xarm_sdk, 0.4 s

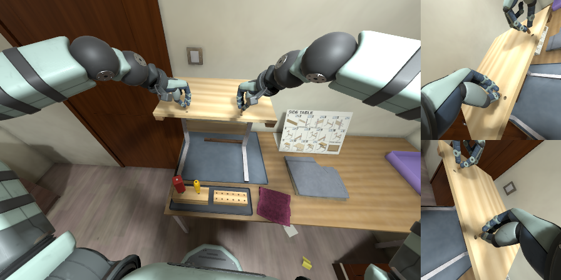R 549 -64 543, 14 4 -99, 84 52 14, 1, tips 13 32 104, 20 46 105, 5 46 105, -8 34 54. L 548 138 541, 14 -13 -98, -86 47 -19, 0, tips 13 -34 103, 19 -46 105, 5 -46 104, -9 -36 47. Base. Head 6 48. Camera 134 8 823, 67 6 -74, 10 -100 0
right.set_servo_cartesian([549.1, -63.8, 542.9, 172.1, 2.4, 121.5])
right.set_gripper_position(9)
right.move_thumb(13.2, 32.4, 104.2)
right.move_index(20.2, 45.9, 105.4)
right.move_middle(5.2, 45.9, 105.1)
right.move_ring(-8.3, 33.6, 53.7)
left.set_servo_cartesian([547.5, 137.7, 541.4, -169.1, -2.8, -119.0])
left.set_gripper_position(0)
left.move_thumb(13.1, -34.2, 103.0)
left.move_index(19.3, -46.5, 104.8)
left.move_middle(5.4, -46.2, 104.3)
left.move_ring(-8.5, -35.7, 46.9)
base.move(0.0, 0.0, 0.0)
head.move(5.5, 47.8)

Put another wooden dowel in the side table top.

right.set_servo_cartesian([546.8, -63.7, 538.0, 172.1, 2.3, 121.5])
right.set_gripper_position(1)
right.move_thumb(13.2, 34.0, 103.7)
right.move_index(19.4, 44.6, 105.1)
right.move_middle(5.2, 44.7, 105.3)
right.move_ring(-8.3, 33.6, 53.8)
left.set_servo_cartesian([546.1, 138.0, 538.1, -169.1, -2.8, -119.0])
left.move_thumb(13.8, -41.2, 100.2)
left.move_index(18.3, -41.9, 103.0)
left.move_middle(5.2, -43.0, 102.8)
base.move(-0.1, 0.0, 0.0)
